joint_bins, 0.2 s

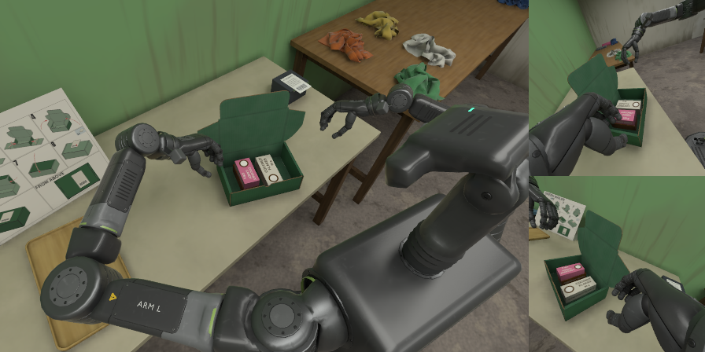R joints 67 74 -64 108 101 -44 7, 478 -251 972, -1 42 -91, 89 41 18, 29, tips 15 25 124, 21 68 125, 4 69 125, -12 69 121, -28 72 109. L joints 77 52 -69 91 121 -65 -29, 477 149 988, -24 -32 -92, -44 88 -20, 28, tips 15 -26 124, 21 -68 125, 4 -69 125, -13 -69 122, -27 -72 110. Torso joints 272. Base. Camera -15 330 1644, 49 -36 -79, -48 -87 10

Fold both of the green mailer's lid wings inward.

127 125 129 120 133 132 139 75 128 128 128 128 128 128 128 128 128 128 128 128 128 128 128 126 140 133 129 136 132 143 77 128 130 128 128 127 128 128 128 128 128 128 128 128 128 128 128 128 128 128
